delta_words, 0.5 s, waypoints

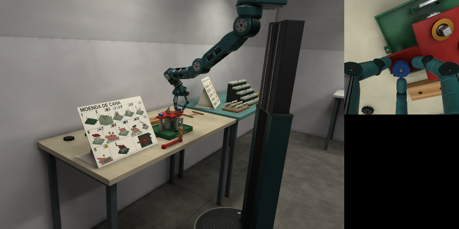R 65 429 1707, 0 100 0, -100 0 -3, 39, tips 0 -28 152, 24 14 152, -24 14 152. Base. Camera 576, 1 27 96, 100 -4 0

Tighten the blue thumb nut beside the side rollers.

R right 1 down 1 near 2 ccw 63 close 1t500500500i500500500m500500500 B500500500
